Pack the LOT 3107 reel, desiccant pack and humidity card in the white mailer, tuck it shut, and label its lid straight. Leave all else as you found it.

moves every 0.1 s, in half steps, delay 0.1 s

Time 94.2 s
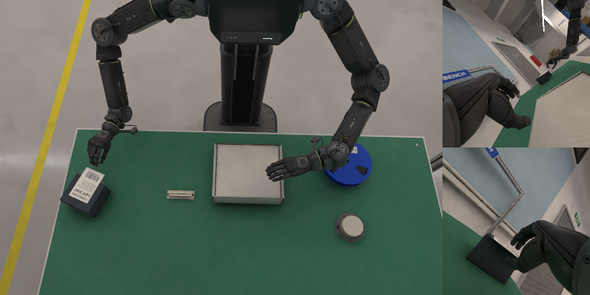C566 R385779359472557423477418447023t513521604i520558605m505557605r491534556l482533550e400720457 L539757343435575485572567517047t513490605i518431606m504431605r489430602l477429592e620732416

hold
hold
hold
R497498491i500499500m500499500
R492500479t500505499i500497499m500497499r500500499l500500499
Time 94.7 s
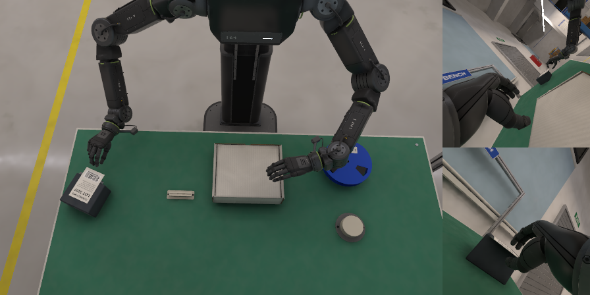C566 R385779359472558423477418447023t513521604i520558606m505557605r491534556l482533550e400720457 L539757343435575485573567517047t513490605i518431606m504431605r489430602l477429592e620732416

R487500468t500502500i500497500m500498500r501500500l501500500
R486502464t500502500m500499500
R486502466t500505499i500497499m500497499r500500498l500501498
R488502471t500502501i500496500m500495500r499500500l500501500
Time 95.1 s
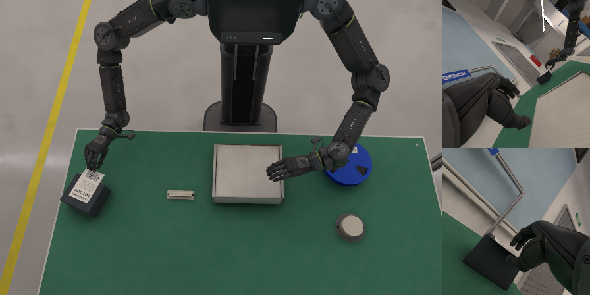C566 R382780353473557423477418447017t513525604i520554605m505555605r492534555l482533550e402723454 L539757343435575485573567517047t513490605i518431606m504431605r489430602l477429592e620732415

R494500481t500502501i500496500l500500501
Rt500502501m500496501r500500501
Rt500505500i500495500m500495500
R499496502t500505500m500495500
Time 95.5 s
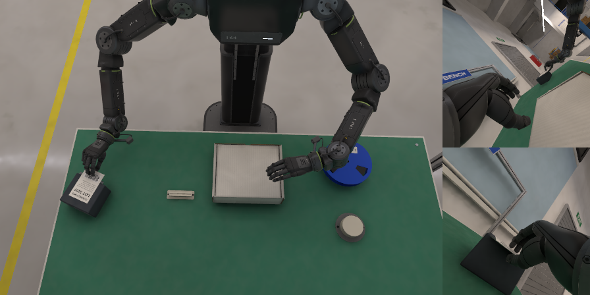C566 R381780350473558423477418447008t513528605i520550605m505549606r492534555l482533550e403724452 L539757343435575485573567517047t513490605i518431606m504431605r489430602l477429592e620732416

Rt500505500i500495500m500495500
Rt500505500i500495500
Rt499506500i500495500m500500499
Rt500505498i500499499m500497498l500500499
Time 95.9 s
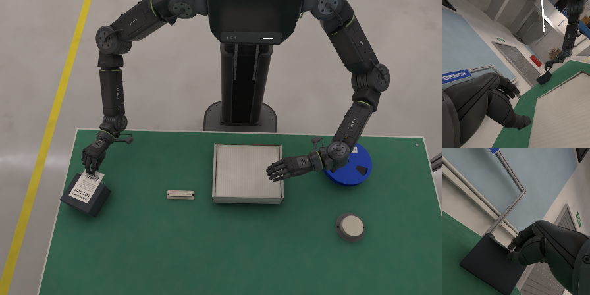C566 R381780350472557423477418447003t513531606i520545606m505547606r492534555l482533550e402724452 L539757343435574485572567517047t513490605i518431606m504431605r489430602l477429592e620732416

Rt500509496i499497498m500495497r500500498l500500498 L499500502
hold
Ri499496498r500500497l501500498
R502500501t500506498m500496499l501500498
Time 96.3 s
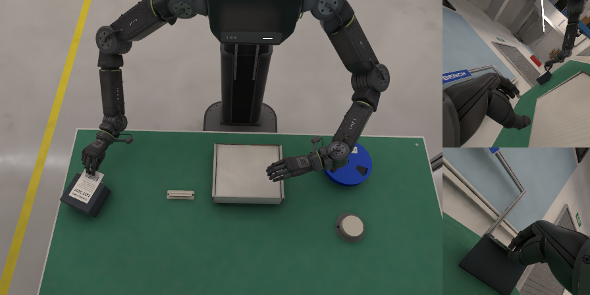C566 R381779350472557423477418447000t513533604i520545605m505546605r492534554l482533549e402724452 L539757343435575485572567517047t513490605i518431606m504431605r489430602l477429592e620732416

R501490503r500500498
R503478503r500500498l500500498
R503466505m499495498r500500498l500500498e481470506
R504460508e479464508
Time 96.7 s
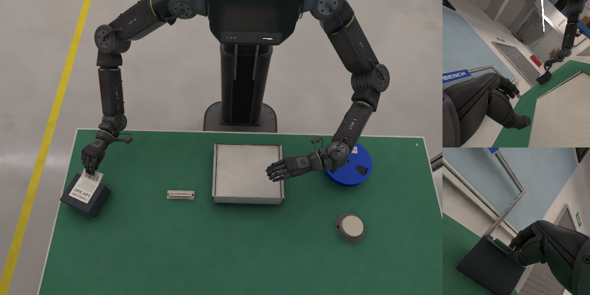C566 R381777350472557423477418447000t513534604i520545605m506545605r492534551l482533546e401722453 L539757342435575485573567517047t513490605i518431606m504431605r489430602l477429592e620732416

R505452510
R506446508m500498499r500501499l500501499
R506438508
R505434510
